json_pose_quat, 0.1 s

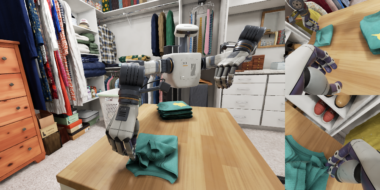R 645 -624 42, -16 13 -98, 73 -65 -21, 0, tips 15 48 123, 23 58 127, 4 44 123, -12 48 122, -28 49 109. L 574 -183 184, 0 0 -100, 3 100 0, 28, tips 15 -26 124, 21 -69 126, 4 -69 125, -12 -68 121, -28 -71 109. Base. Camera 964 -697 282, -92 33 -22, 35 94 -5
{"right": {"position": [0.645, -0.624, 0.042], "rotation": [0.093, -0.907, -0.407, 0.044], "gripper": 0.000, "thumb": [0.015, 0.048, 0.123], "index": [0.023, 0.058, 0.127], "middle": [0.004, 0.044, 0.123], "ring": [-0.012, 0.048, 0.122], "little": [-0.028, 0.049, 0.109]}, "left": {"position": [0.574, -0.183, 0.184], "rotation": [0.000, -0.014, -1.000, -0.001], "gripper": 0.028, "thumb": [0.015, -0.026, 0.124], "index": [0.021, -0.069, 0.126], "middle": [0.004, -0.069, 0.125], "ring": [-0.012, -0.068, 0.121], "little": [-0.028, -0.071, 0.109]}, "base": [0.000, 0.000, 0.000]}

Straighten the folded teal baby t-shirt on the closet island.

{"right": {"position": [0.647, -0.626, 0.044], "gripper": 0.012, "thumb": [0.015, 0.028, 0.124], "index": [0.021, 0.070, 0.126], "middle": [0.003, 0.071, 0.126], "ring": [-0.013, 0.072, 0.122], "little": [-0.029, 0.073, 0.110]}, "left": {"ring": [-0.012, -0.069, 0.121], "little": [-0.028, -0.070, 0.109]}}
